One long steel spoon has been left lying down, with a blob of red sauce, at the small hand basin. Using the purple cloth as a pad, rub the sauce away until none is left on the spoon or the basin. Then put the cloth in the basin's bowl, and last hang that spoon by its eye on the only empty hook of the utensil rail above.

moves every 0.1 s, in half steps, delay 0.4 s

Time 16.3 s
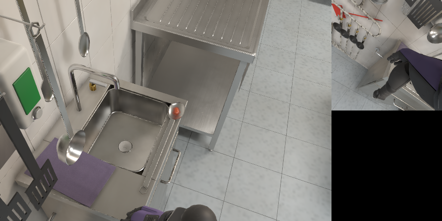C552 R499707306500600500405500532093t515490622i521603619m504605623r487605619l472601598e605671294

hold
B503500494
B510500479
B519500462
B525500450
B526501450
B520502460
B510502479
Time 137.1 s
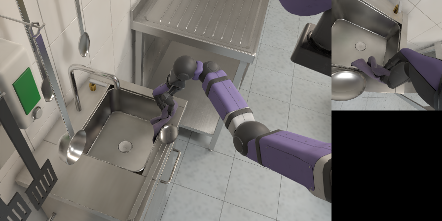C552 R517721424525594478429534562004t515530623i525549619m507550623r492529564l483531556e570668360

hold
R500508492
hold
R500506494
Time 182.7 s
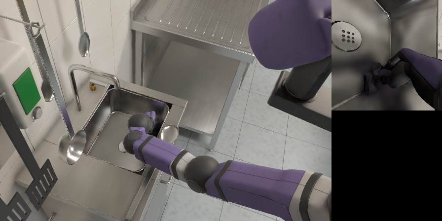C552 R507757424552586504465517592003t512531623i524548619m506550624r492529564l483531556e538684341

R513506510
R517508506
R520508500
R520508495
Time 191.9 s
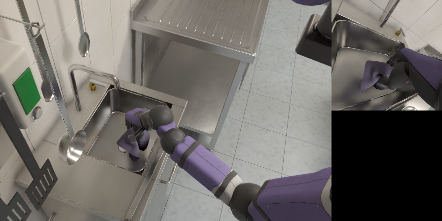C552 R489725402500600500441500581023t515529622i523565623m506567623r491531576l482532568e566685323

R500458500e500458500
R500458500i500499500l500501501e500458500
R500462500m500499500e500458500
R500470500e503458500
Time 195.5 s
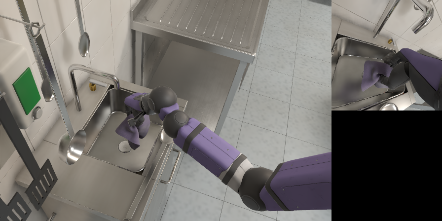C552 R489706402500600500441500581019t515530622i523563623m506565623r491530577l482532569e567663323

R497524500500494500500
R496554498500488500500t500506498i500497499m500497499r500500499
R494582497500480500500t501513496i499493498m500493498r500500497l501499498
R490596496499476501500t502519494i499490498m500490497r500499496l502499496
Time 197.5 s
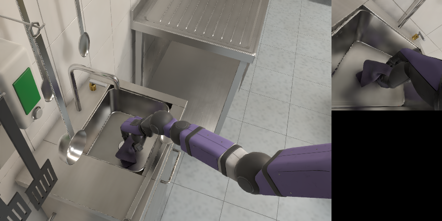C552 R486740401500600500421500561016t516532622i524563623m506563623r492529569l483531561e565660332

Rt500494498m500508498r500500502
Rr500500501l500501502
Ri500502499r500500501
hold
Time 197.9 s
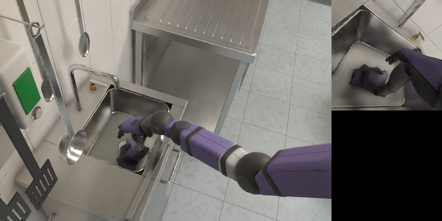C552 R486740401500600500421500561090t515494623i524598621m507601624r491531576l482531567e565660332

R499492499500498500500t500507500i500494502m500493500l500501502
R502468496500494500500t500513500i500489503m500488500
R502440493500492500500t500512500i500489503m500488500
R503416489500488500500t500512500i500489502m500489500
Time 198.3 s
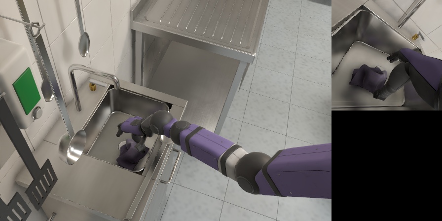C552 R486740401500600500421500561093t515490622i524603619m507605623r491532578l482531569e565660332

R506402483499486501500t500512500i500490501m500488500
R519400476497484500500t500510500i500488501m500488500
R536418463499482499500t500507500i500487500m500488500
R559452449499484499500t500505500i500489500m500488500
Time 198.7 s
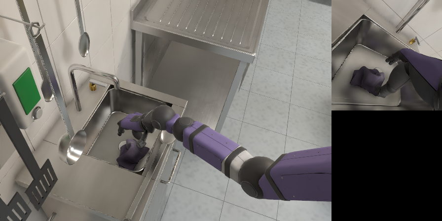C552 R486731400500600500418500557076t515502622i523593622m507593623r491532579l482532570e567661330

R578486437497486500500t500505500i500492500m500493500
R582504435497486500500t500506500i500494500m500494500
R575510442497488500500t500507500
R556510454497492500500t500504500m500499500
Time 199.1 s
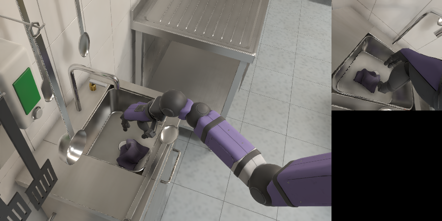C552 R492712394500600501412499547049t515514622i524578623m507578623r491532579l482532571e574665326

R536508471497494500500t501505498i500495499m500495498r500499498l501500499
R516504488t500501500i501500500m500499500r500500499l501500500
Rt500505499i500498499m500497499
Rt501513497i499495499m500494499r500499496l501500498
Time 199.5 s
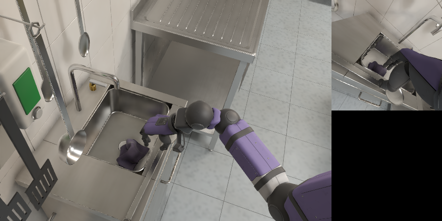C552 R508712381500600500408500539035t515521622i523570623m506571623r491532579l482532571e585669317

R500502500t500501500i500502500m500501500r500500499l500501501
R501508499i500503501m500503501
R503526500501502499500t499494502r500500501
R506540500l500500501
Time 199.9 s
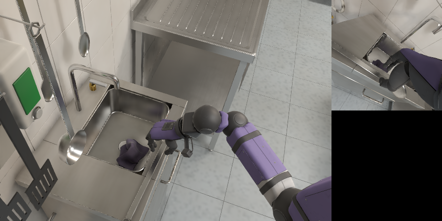C552 R511712378500600500407500537028t515525621i524568622m507568622r491532578l482532570e588670314

R504540499
R501528501
R500514500
hold
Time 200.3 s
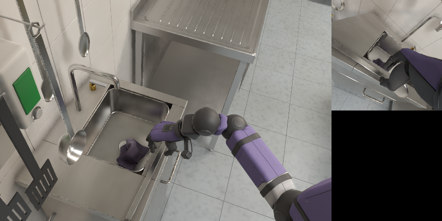C552 R512716378501600500408501538029t515525622i524570623m507570623r491532578l482533570e588670313

hold
hold
hold
hold
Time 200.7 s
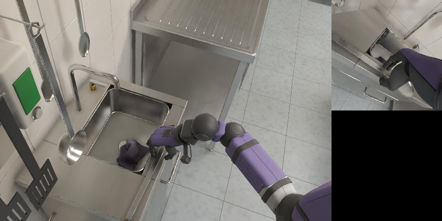C552 R512721378501600500408501538030t515525622i524570623m507570623r491531578l482532570e589671311

R500502500
R500504500
hold
R500502500
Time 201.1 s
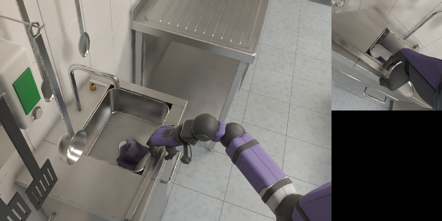C552 R512721378501600500408501538030t515525622i524570623m507570623r491531578l482532570e589671311

Rt500506500i500493500m500495500
hold
Ri500493499m500495500
Rt500504500i500499500m500495500
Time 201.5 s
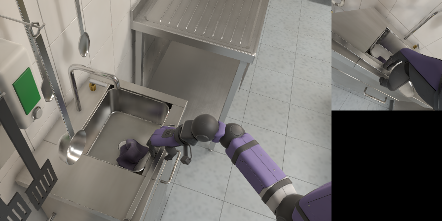C552 R512722378501600500408501538030t515525622i524570623m507570623r491531578l482532570e589671310

Rt500504500i500501500m500495500
Rt500504500m500495500
R500502500t500502499i500498500m500498499
Rt501507497i499495499m499496498r500499497l501500499
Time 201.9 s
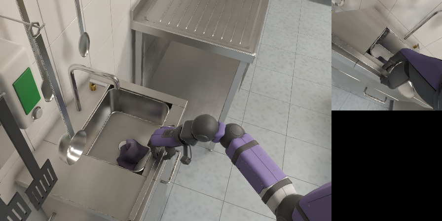C552 R512722378501600500408501538018t515530622i524563623m507564623r491531578l482532570e589671310

R500504500t501513495i499493498m499494496r500499496l502499496
R500502500m499493497r500499496
Rt501513496i499494499r500499496l502499496
Rr500499496l502499496
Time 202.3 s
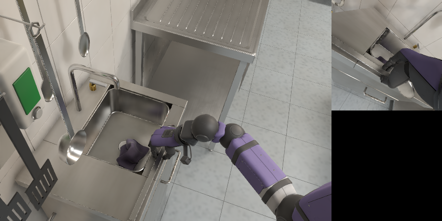C552 R512722378500600500408500538016t515532622i524563623m507562623r491531578l482532570e589671310

R500502500r500499496l501499496
Rr500499496l501499496
Ri500495499r500499496l501500497
Rr500499496l501500497
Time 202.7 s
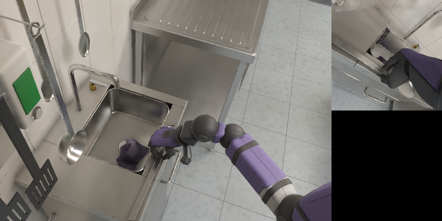C552 R512722378501600500408500538014t515533622i523562623m506562622r492530574l483531565e589671310

Rr500499496
hold
Rr500500496l500501499
hold
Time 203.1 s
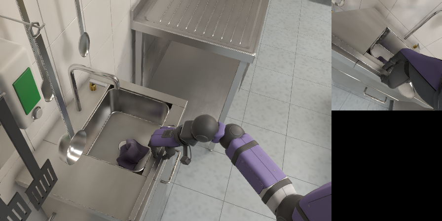C552 R512722378500600500408500538013t515533622i523561623m506562623r492529570l484530560e589671310

hold
R500474500
R499448501498502504500r500500497
R494430506495508513500
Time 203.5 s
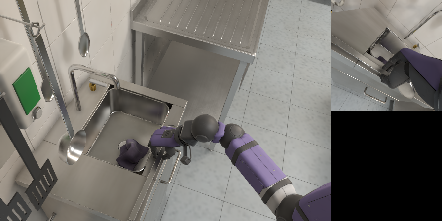C552 R512722378500600500408500538013t515533622i524561623m506562622r492528567l484530558e589671310

R496426504491514522500
R497428503488520528500
R498434504485522528500
R497438506485522528500
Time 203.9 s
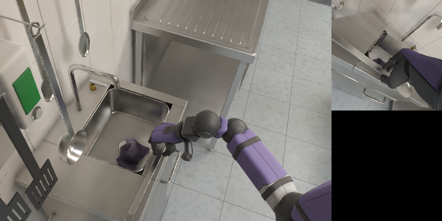C552 R512715378498600499408498539014t515533622i524561623m506562623r492528565l483531557e589671311

R497438508487520529500
R498438507487520529500
R500438511485522528500
R500438514485522528500
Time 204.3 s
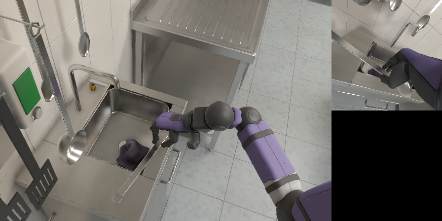C552 R511700379478597493417485553013t515533622i524561623m506562623r492528565l483531557e590670313

R501440513488522528500
R500440511488522528500
R500438511488522528500
R500438514487522529500
